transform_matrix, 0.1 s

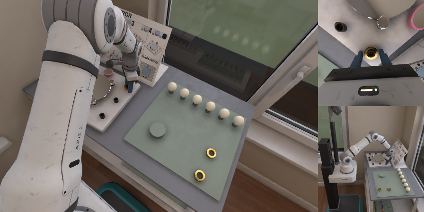R 597 284 39, -9 7 -99, 59 81 0, 50. Base. Camera 205 -106 671, 50 26 -82, 56 -82 8
matrix: -0.805 0.586 -0.092 0.597 0.582 0.810 0.069 0.284 0.116 0.002 -0.993 0.039; gripper: 0.050
base: 0.000 0.000 0.000

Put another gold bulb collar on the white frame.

matrix: -0.805 0.587 -0.091 0.596 0.582 0.810 0.071 0.283 0.115 0.004 -0.993 0.046
